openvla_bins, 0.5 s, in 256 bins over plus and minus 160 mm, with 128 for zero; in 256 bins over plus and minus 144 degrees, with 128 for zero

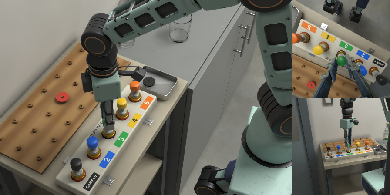R -99 53 1096, -1 65 76, 25 74 -63, 26. Camera 961, 1 -65 -76

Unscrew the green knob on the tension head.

128 128 128 128 105 102 33
